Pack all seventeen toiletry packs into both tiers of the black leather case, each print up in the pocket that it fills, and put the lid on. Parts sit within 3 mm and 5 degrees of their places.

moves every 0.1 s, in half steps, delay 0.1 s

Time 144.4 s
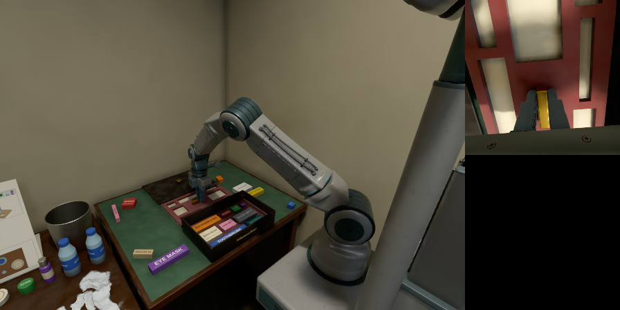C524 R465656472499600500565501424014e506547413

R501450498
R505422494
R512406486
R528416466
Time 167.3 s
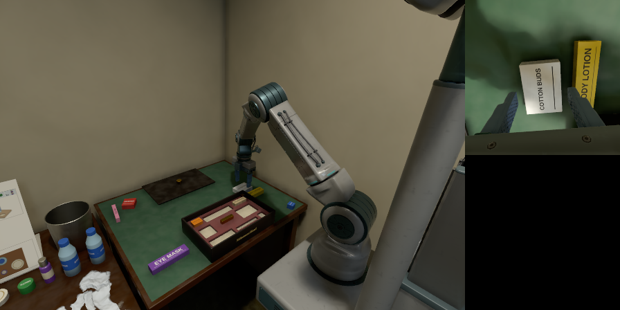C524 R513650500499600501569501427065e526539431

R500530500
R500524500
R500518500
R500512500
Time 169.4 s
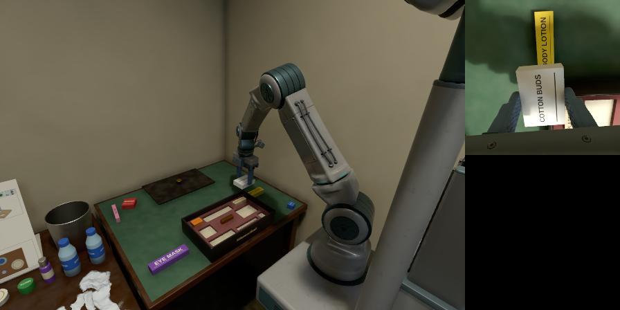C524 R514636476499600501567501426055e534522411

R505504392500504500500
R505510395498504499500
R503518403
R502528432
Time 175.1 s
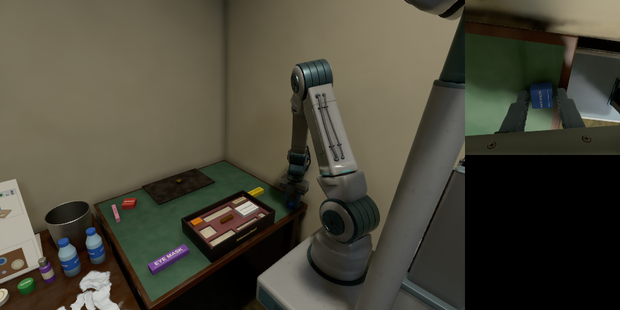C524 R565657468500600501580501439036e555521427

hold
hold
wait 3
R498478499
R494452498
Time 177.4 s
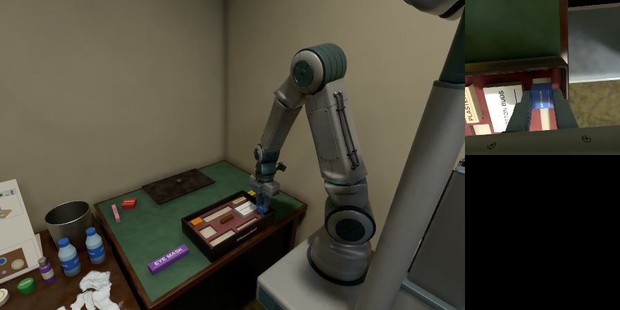C524 R529643443500600501565501424026e547512397

R500524500
R501518498
R501514498
R500512500
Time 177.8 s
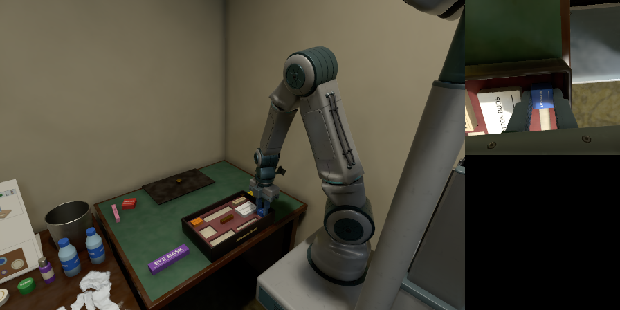C524 R530648443500600501565501424026e544514399

R500508500
hold
hold
R500500500500500500510
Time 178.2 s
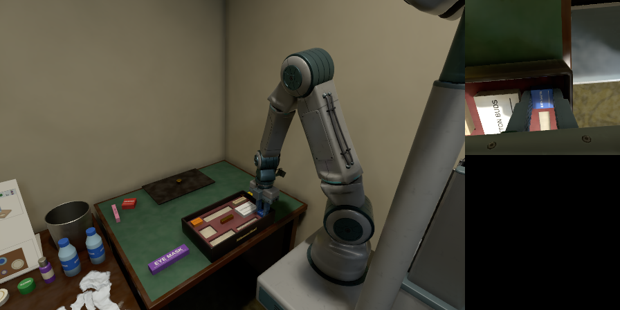C524 R530649443499600501565501424026e543514401

R500500500500500500506
hold
hold
R499492502
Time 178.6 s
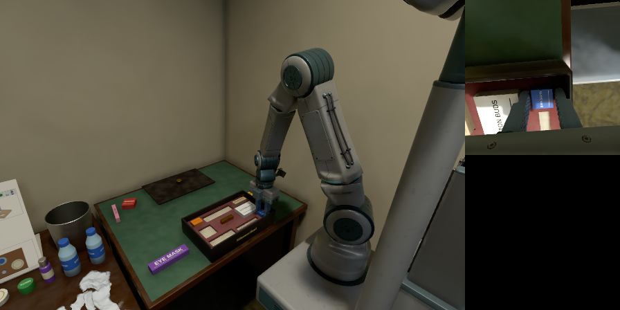C524 R530649443499600501565501424032e543514401

R500474503
R500462513
R499462533
R497474560
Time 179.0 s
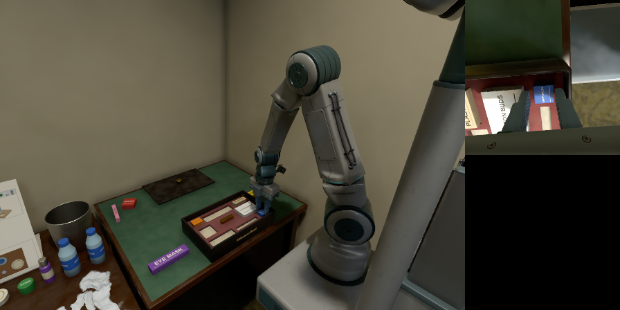C524 R529643445499600501565501424032e547512398

R496490583
R494498594500500500507
R493500599
R493502599
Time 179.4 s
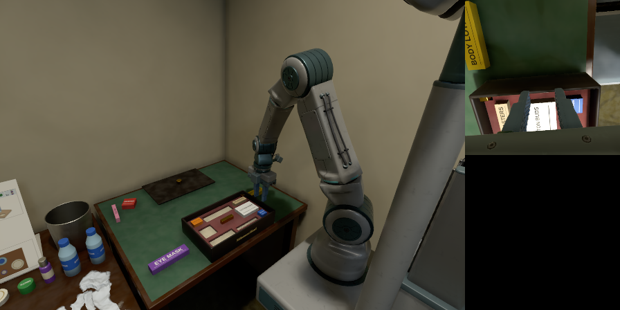C524 R528641463499600500565501424039e541517407

R494506597
R494514594
R494526589
R496534567
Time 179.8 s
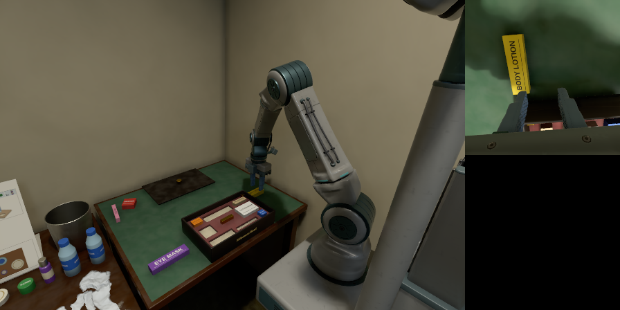C524 R527643484500600500565500424039e535526421

R498538537
R500528513
R500514503
R500502500
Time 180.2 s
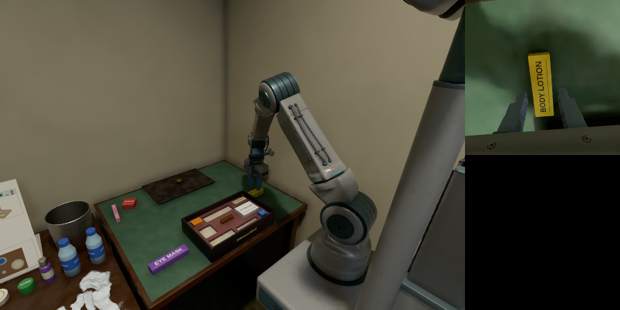C524 R526650491499600500565500424039e533531427

hold
hold
R500514500
R500526500
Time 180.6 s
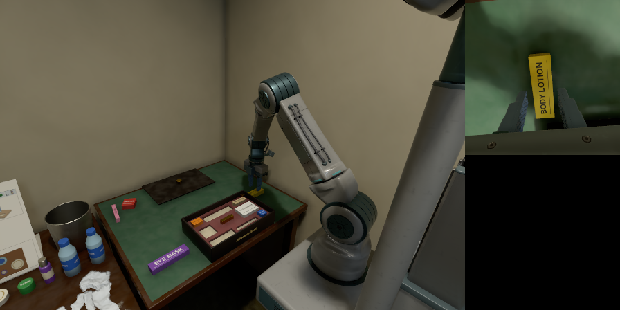C524 R526651491499600501565501424039e533531427

R500530500
R500526500
R500518500
R500510500
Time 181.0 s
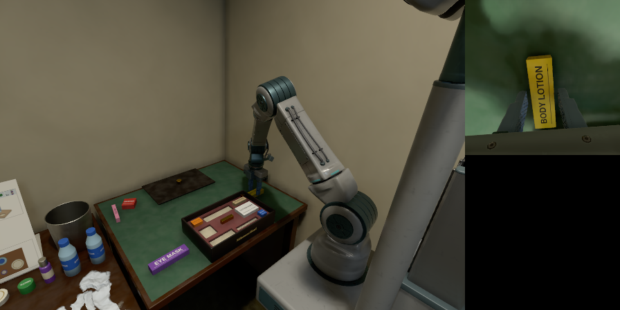C524 R526657491499600501565501424039e531534430

hold
hold
R500500500500500500482
hold
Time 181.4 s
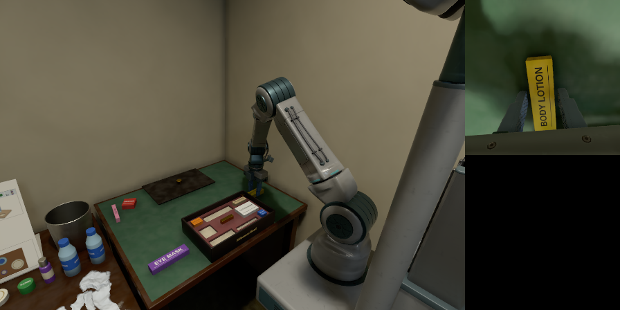C524 R526657491499600501565501424029e531534430

hold
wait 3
R500478500
R500454497
R496426489
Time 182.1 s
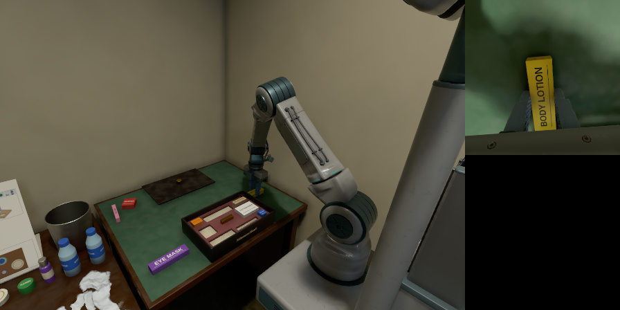C524 R526654491499600501565501424029e532532428

R491412477
R479424454
R470452430
R464478412
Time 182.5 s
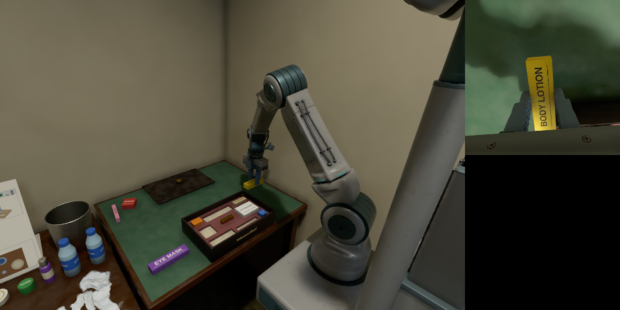C524 R524639485499600501565501424029e536524418

R459492403
R457500399
R457500399
R459500400
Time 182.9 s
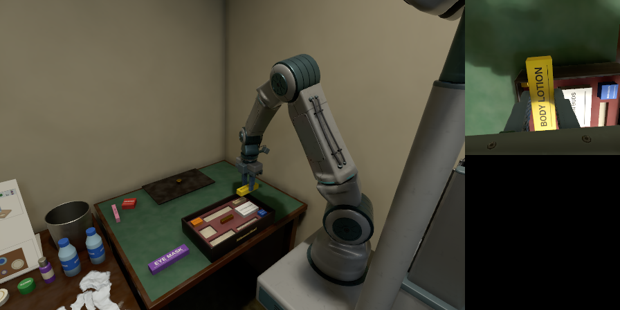C524 R514636462499600501565501424029e538516401

R459500400
R457502399
R457502399
R457504399
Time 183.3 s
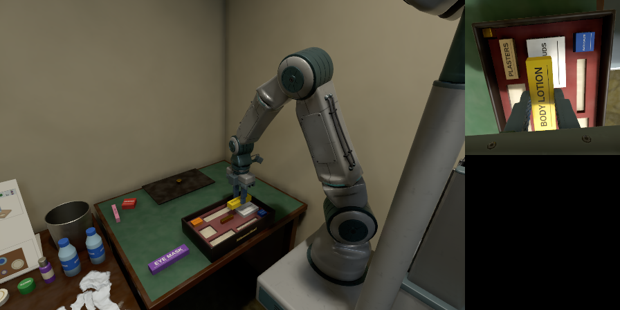C524 R505637440499600501565501424029e541513390

R457506402
R459510403
R461516407e487504460
R473524433
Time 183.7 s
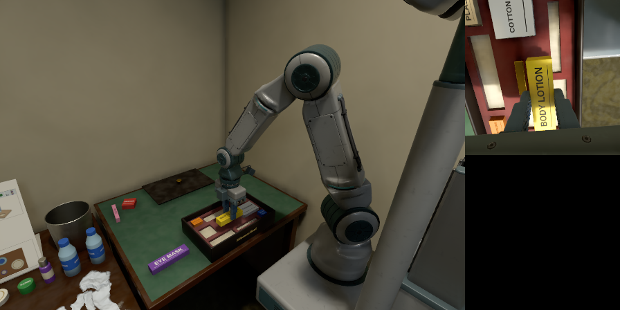C524 R496638418499600501565501424029e540513381

R484528463
R493520486
hold
hold
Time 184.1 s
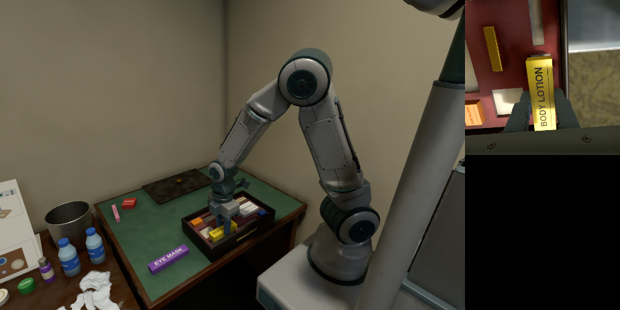C524 R492643411499600500565501424029e536514379

hold
R500512500
R500524500
R502524501
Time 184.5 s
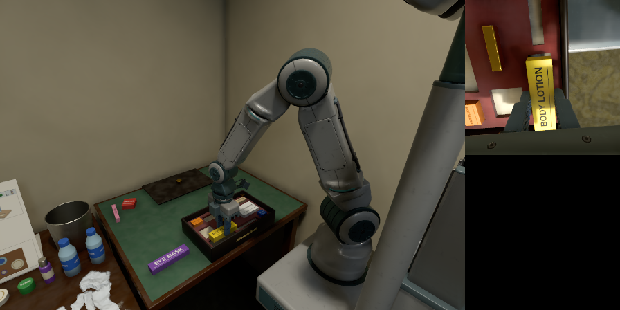C524 R492645411499600500565501424029e534516380

R500516500
R500512500
R500512500
R502508501
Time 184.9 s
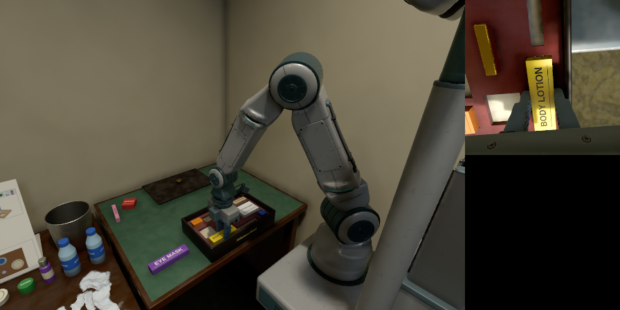C524 R492649411499600500565501424029e531517380

hold
hold
hold
R500500500500500500510
